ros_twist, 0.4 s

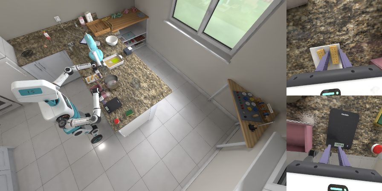R 461 -162 127, 1 -7 -100, 0 -100 7, 30. L 621 344 24, 0 0 -100, -11 -99 0, 40. Base. Camera 483 -923 1378, 30 37 -88, 79 -62 1

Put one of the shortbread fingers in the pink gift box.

right_twist: {linear: {x: 0.000, y: 0.000, z: 0.000}, angular: {x: 0.00, y: 0.00, z: 0.00}}
right_gripper: {position: 0.030}
left_twist: {linear: {x: 0.000, y: 0.000, z: -0.001}, angular: {x: 0.00, y: 0.00, z: 0.00}}
left_gripper: {position: 0.037}
cmd_vel: {linear: {x: 0.000, y: 0.000}, angular: {z: 0.000}}
